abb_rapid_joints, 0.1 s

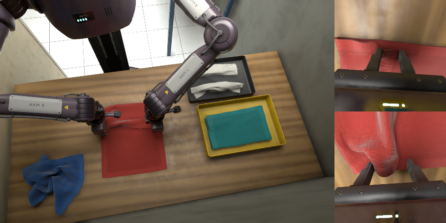R joints 82 31 -122 107 -57 -16 83, 361 -120 22, 0 0 -100, 99 -17 0, 70. L joints 83 25 -119 94 -58 -9 -122, 427 105 23, 0 0 -100, 99 -17 0, 36. Torso joints 803. Base. Camera 701 30 1012, -30 14 -94, 32 95 3
T_ROB_R: MoveAbsJ [82.3,30.5,-121.7,107.2,-57.2,-16.5,83.3], vmax, fine, tool0;
T_ROB_R: g_MoveTo 70.2;
T_ROB_L: MoveAbsJ [82.6,24.9,-118.9,93.6,-58.4,-8.6,-121.6], vmax, fine, tool0;
T_ROB_L: g_MoveTo 36.0;
Set_torso [803.2];
Set_base [0.0,0.0,0.0];

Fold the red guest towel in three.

T_ROB_R: MoveAbsJ [82.3,30.5,-121.6,106.5,-57.1,-16.1,82.7], vmax, fine, tool0;
T_ROB_L: MoveAbsJ [82.5,24.8,-119.0,93.4,-58.2,-8.8,-121.7], vmax, fine, tool0;
T_ROB_L: g_MoveTo 35.9;
Set_base [0.0,0.1,0.0];
